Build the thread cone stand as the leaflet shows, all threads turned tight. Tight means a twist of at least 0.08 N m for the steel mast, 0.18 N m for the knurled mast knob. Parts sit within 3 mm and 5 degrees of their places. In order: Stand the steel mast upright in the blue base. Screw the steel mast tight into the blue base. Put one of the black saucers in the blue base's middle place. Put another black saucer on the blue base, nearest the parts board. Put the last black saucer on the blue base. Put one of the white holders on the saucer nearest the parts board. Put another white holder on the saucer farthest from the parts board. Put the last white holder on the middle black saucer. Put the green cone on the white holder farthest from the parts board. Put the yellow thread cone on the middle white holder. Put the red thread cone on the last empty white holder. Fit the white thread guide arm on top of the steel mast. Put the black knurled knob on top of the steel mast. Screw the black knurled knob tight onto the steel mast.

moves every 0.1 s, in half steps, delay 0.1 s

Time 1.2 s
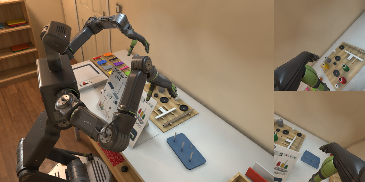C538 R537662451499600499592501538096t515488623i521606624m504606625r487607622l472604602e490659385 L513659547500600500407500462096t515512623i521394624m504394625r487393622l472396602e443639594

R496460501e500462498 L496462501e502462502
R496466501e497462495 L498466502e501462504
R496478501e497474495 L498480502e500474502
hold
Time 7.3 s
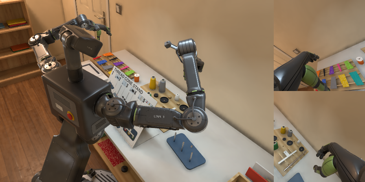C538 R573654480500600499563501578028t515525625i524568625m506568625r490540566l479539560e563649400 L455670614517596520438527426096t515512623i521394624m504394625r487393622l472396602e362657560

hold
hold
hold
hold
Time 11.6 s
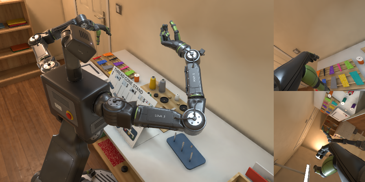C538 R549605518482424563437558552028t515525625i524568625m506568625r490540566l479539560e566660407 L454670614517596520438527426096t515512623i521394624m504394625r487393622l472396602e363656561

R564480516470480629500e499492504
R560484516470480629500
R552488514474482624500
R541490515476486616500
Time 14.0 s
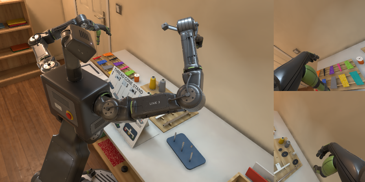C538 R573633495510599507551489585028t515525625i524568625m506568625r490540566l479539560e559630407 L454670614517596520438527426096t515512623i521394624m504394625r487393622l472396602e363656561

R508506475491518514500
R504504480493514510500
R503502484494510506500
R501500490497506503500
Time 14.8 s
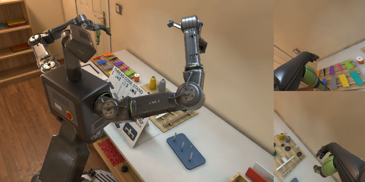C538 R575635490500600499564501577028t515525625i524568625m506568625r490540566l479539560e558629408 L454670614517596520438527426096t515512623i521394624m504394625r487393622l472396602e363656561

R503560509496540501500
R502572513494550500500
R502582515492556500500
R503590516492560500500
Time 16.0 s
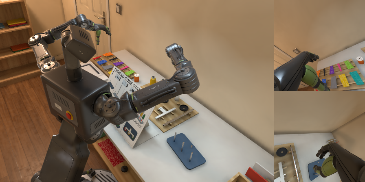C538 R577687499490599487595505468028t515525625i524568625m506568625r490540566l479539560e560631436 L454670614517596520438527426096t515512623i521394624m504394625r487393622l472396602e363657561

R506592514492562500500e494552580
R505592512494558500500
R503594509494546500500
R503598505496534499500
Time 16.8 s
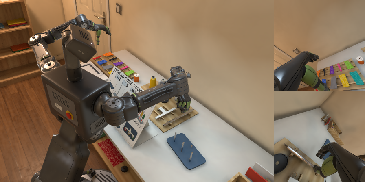C538 R578731503482598487558499419028t515525625i524568625m506568625r490540566l479539560e558655460 L454670614517596520438527426096t515512623i521394624m504394625r487393622l472396602e363656561

R501534498
hold
hold
hold
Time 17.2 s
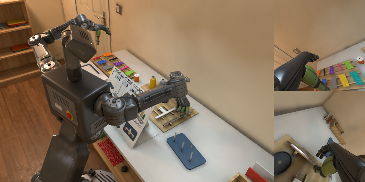C538 R578738504482598487558500419028t515525625i524568625m506568625r490540566l479539560e557660462 L454670614517596520438527426096t515512623i521394624m504394625r487393622l472396602e363657561

hold
hold
R501498496
hold
R501498496
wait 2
R503514499
R504532501503500499500
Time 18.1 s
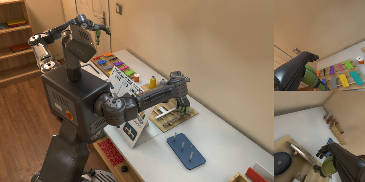C538 R579738503482598487558500419028t515525625i524568625m506568625r490540566l479539560e557659462 L454670614517596520438527426096t515512623i521394624m504394625r487393622l472396602e363657561

R502536501
R501530498
R499518497
hold
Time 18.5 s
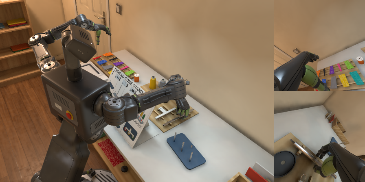C538 R579744504483598488558500419028t515525625i524568625m506568625r490540566l479539560e557664463 L454670614517596520438527426096t515512623i521394624m504394625r487393622l472396602e363657561

hold
Rt500506500i500495500m500495500
hold
Rt500506500i500495500m500495500
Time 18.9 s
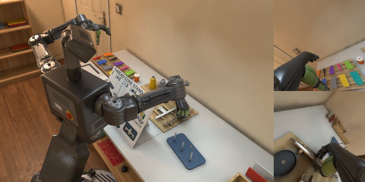C538 R579746504483598488558500419023t515528625i524566625m506566625r490540566l479539560e557664463 L454670614517596520438527426096t515512623i521394624m504394625r487393622l472396602e363657561

Rt500505500i500495500m500495500
Rt500505500i500495500m500495500
Rt500505500i500495500m500495500
Rt500504499i500498499m500498499
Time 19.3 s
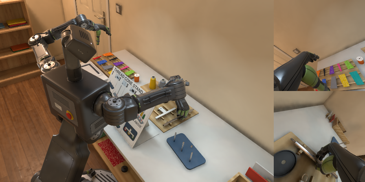C538 R579745504483598488558500419013t515533625i524561626m506561626r490540566l479539560e557664463 L454670614517596520438527426096t515512623i521394624m504394625r487393622l472396602e363657561

Rt501512496i499494498m500494497r500500498l500500498
Rt502521492i498491496m500491495r500500497
Rt502523491i498489496m499489495r500500497l501500497
Rt502523491i498488496m499488495r500500497
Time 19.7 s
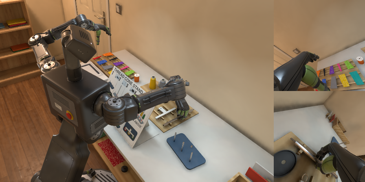C538 R579746504483598488558500419009t515535624i524559625m507560625r490540564l479539558e557664463 L454670614517596520438527426096t515512623i521394624m504394625r487393622l472396602e363657561

Rr500500497l501501497
Rr500500497
Rr500500497l500500498
Rr500500497l500500498
R501492498
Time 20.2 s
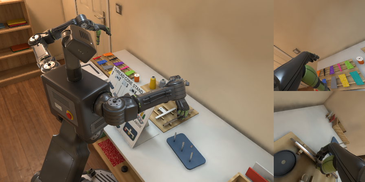C538 R579746504483598488558500419009t515535624i524559625m506559625r490540561l479540555e557664463 L454670614517596520438527426096t515512623i521394624m504394625r487393622l472396602e363657561

R501466498r500501498l500501498
R499440496501498504500
R492438491507494519500
R485452487510492535500r500501499l500501499
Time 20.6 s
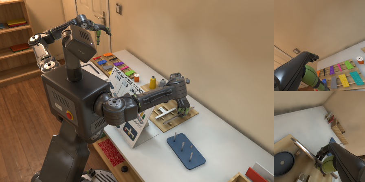C538 R579741504483598488558500419009t515535624i524559625m506559625r490540558l479541552e558661462 L454670614517596520438527426096t515512623i521394624m504394625r487393622l472396602e363657561

R481466486515488547500e518486464
R479472485517486552500
R479474485519486554500r499501499
R478476485518484556500
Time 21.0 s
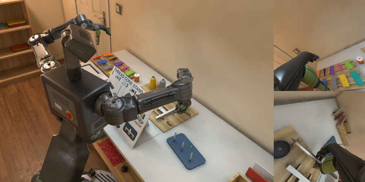C538 R574731502453588495561528426009t515535624i524559625m506559625r490541557l478542551e562657453 L454670614517596520438527426096t515512623i521394624m504394625r487393622l472396602e363656561

R480472483523486553500
R483468482526488552500
R486466479531490549500
R488464477536490547500
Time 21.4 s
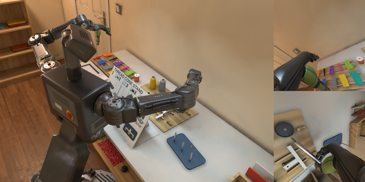C538 R569724499422563501549562439009t515535624i524559625m506559625r490542556l478542551e565660444 L454670614517596520438527426096t515512623i521394624m504394625r487393622l472396602e363656561

R490462478538492545500e509514457
R493462477540494546500e506514460
R497462476544498541500
R500464473548500536500
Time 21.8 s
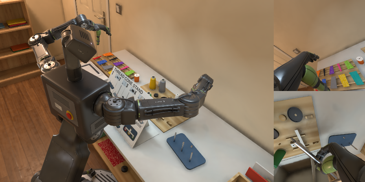C538 R566715495405531509526589463009t515535624i524559625m506559625r490542556l478542551e567663434 L454670614517596520438527426096t515512623i521394624m504394625r487393622l472396602e363657561

R506466468549502530500
R511468466552506527500
R516470463554510521500
R517474459556512515500
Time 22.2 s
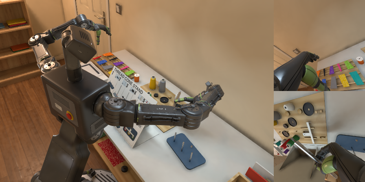C538 R567707490402502517502600499009t515535624i524559625m506559625r490542556l478542551e567668421 L454670614517596520438527426096t515512623i521394624m504394625r487393622l472396602e363657561

R520478456556514507500
R525484453556516501500
R528486450556520494500
R529490446554522489500e481498433
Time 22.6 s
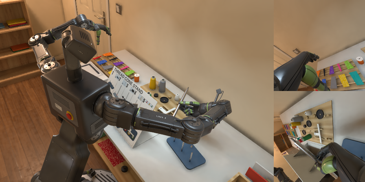C538 R572702481404487525498591541009t515535624i524559625m506559625r490542556l478542551e565672405 L454670614517596520438527426096t515512623i521394624m504394625r487393622l472396602e363657561

R528494444550522480500
R527498446546520474500
R521500454537516476500e477506453
R515500465527512481500e483514467
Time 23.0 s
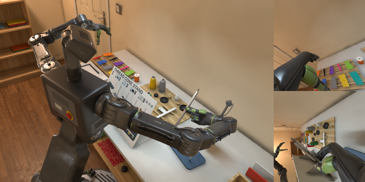C538 R579701470407488535517569571009t515535624i524559625m506559625r490542556l478542551e560671391 L454670613517596520438527426096t515512623i521394624m504394625r487393622l472396602e363656561

R511500472520510483500e482518471
R510498474520510483500e483518474
R511500472519510481500e481514473 L498498499
R511500470519510479500e484510476
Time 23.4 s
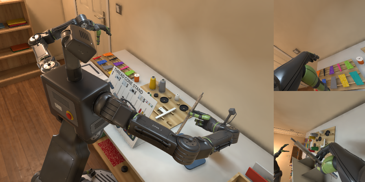C538 R582702464409493540531554579009t515535624i524559625m506559625r490542556l478542551e556674384 L454670614517596520438527426096t515512623i521394624m504394625r487393622l472396602e363656561

R510500469517510478500e484512476
R511498470518510476500e479514475
R510500468519510472500e479514475
R511500466520512469500e475514471
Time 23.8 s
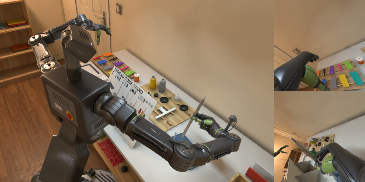C538 R585703457412503547546534582009t515535624i524559625m506559625r490542556l478542551e552677379 L455670614517596520438527426096t515512623i521394624m504394625r487393622l472396602e363656561

R511502464518512468500e475518473
R511506466518512468500e475534480
R510514468517510472500e473548487
R504532480512506483500e481554500
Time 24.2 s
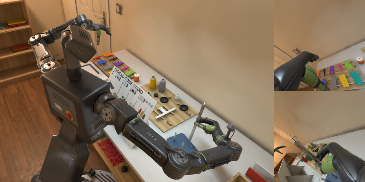C538 R589705450419517556558510581009t515535624i524559625m506559625r490542556l478542551e547681373 L455670614517596520438527426096t515512623i521394624m504394625r487393622l472396602e363656561

R500540494t504523491r500501500e490548512
R498526499
hold
R496498499
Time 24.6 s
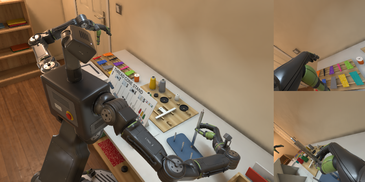C538 R590712448422520560561501579009t515535624i524559625m506559625r490542556l478542551e544691374 L455670614517596520438527426096t515512623i521394624m504394625r487393622l472396602e363656561

hold
hold
hold
R497496501
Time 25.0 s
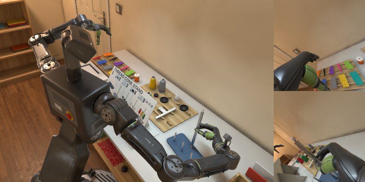C538 R590712448422520559561501579009t516535624i524559625m506559625r490543556l478542551e544691374 L455670614517596520438527426096t515512623i521394624m504394625r487393622l472396602e363656561

hold
R496496501
R496496499
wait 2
R496502499501500498500
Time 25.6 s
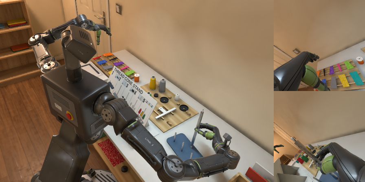C538 R589712448422520559561501579009t516535624i524559625m506559625r490543556l478542551e544691374 L455670614517596520438527426096t515512623i521394624m504394625r487393622l472396602e363656561

R494508498501500496500e493516502
R492512498502500494500e491524503
R494510498e492522506
R496506499
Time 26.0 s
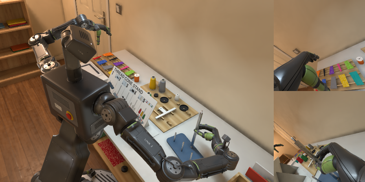C538 R589714448422521560561499579009t516535624i524559625m506559625r490543556l478542551e543693374 L455670614517596520438527426096t515512623i521394624m504394625r487393622l472396602e363656561

R498502499
hold
hold
hold
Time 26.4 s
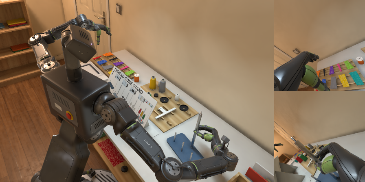C538 R589715448423521560561499579009t516535624i524559625m506559625r490543556l478542551e542695375 L455670614517596520438527426096t515512623i521394624m504394625r487393622l472396602e363656561

R498502499
R496506499500502500500e493516502
R494504498500516500500e466534487
R495502494500532500500e438544470
R492502493499548502500
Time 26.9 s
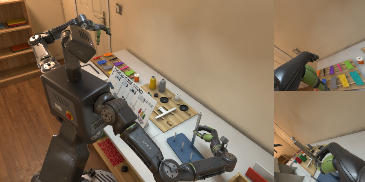C538 R589716448424521561562499578009t516535625i524559625m506559625r490543556l478542551e539699374 L454670614517596520438527426096t515512623i521394624m504394625r487393622l472396602e363656561

R490502493499556502500t502523491
R492502493500554500500
R494502494500544500500
R495502496500524500500
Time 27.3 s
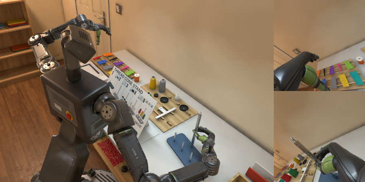C538 R588716448453521586588499548009t516535625i524559625m506559625r490543556l478542551e521706365 L454670613517596520438527426096t515512623i521394624m504394625r487393622l472396602e363656561

R499502497
R501502498499502502500
hold
hold
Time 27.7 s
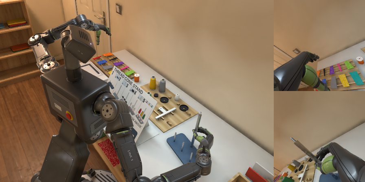C538 R588716448462521590592499539009t516535625i524559625m506559625r490543556l478542551e515707363 L454670614517596520438527426096t515512623i521394624m504394625r487393622l472396602e363656561

Rt501517494i498491497m500492496
Rt500506498i499497499m500497499
Rt500499500i500501500m500501500
Rt500497500i500503500m499503500
Rt500496500i500505500m500505500
Rt499491500i500509500m500509500r500499502l501498502
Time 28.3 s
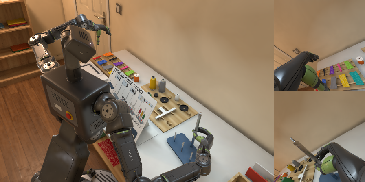C538 R588716447463521590592499538013t516533625i524560626m507560626r490543556l478542551e515707363 L454670614517596520438527426096t515512623i521394624m504394625r487393622l472396602e363656561

Rt499493500i500506500m500506500r500498506l501498503
Rt499496500r500500505l500498506
Rr500500503
Rr500500502l500500503
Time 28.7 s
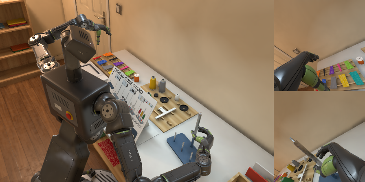C538 R588717447463521590592500538029t515525625i524568626m506568626r490541561l479539555e515707363 L454670614517596520438527426096t515512623i521394624m504394625r487393622l472396602e363656561

R500496500498496499500t500501500r500500502l501500502
R501490503489482495500r500500502
R505482506480466492500r500500502l501500502
R506476508475454486500l500500501
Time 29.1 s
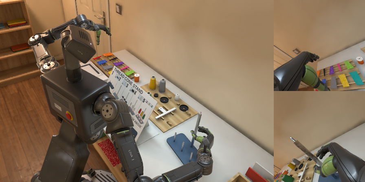C538 R588716447458524587590499543028t515525625i524568626m506568626r490541564l479539559e518705363 L454670613517596520438527426096t515512623i521394624m504394625r487393622l472396602e363656561

R506474508473444479500r500499501e597428524
R505470510473436473500r500499501e604412536
R502466513474434469500e599400545
R501472509483450474500
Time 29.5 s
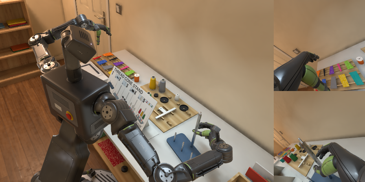C538 R588712448433547558565500576028t515525625i524568626m506568626r490541565l478539560e539690368 L455670613517596520438527426096t515512623i521394624m504394625r487393622l472396602e363656561

R499482504491470482500
R495488503493478487500
R495488503495480488500
R497488501496480486500e519474519
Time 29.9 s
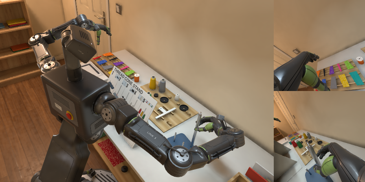C538 R589709449429562532541500591028t515525625i524568626m506568626r490540566l479539560e549676374 L455670614517596520438527426096t515512623i521394624m504394625r487393622l472396602e363656561

R497488501496480486500
R497488503495480488500
R497488503496474486500
R494482505497460476500
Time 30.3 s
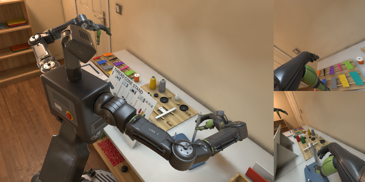C538 R589707449431570519526500596028t515525625i524568626m506568626r490540566l479539560e553674378 L455670614517596520438527426096t515512623i521394624m504394625r487393622l472396602e363656561

R494476506497452470500
R491472508500446466500t500503500i499499500m500499500
R489468507504436459500t500508498i499496499m500497499l500500499e524500549
R488466505510426455500t500502500i500499500m500499500l501500500e519476533
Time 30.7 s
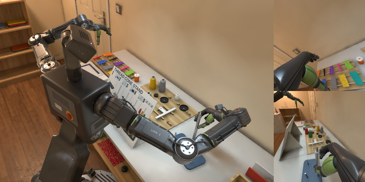C538 R588703449444583496492499600027t515526625i524568626m506568626r490540566l479539560e558680389 L455670614517596520438527426096t515512623i521394624m504394625r487393622l472396602e363656561

R487466500517424457500t500506498i500497499m500497499r500500499l501500499e515466519
R488468498523428461500t500498500i500501500m501500500r500500501l500500501e508468507
R489472496525436468500i500499500m500499500r500500501e503478499
R491474495525442474500t500497501i500500501e501480496
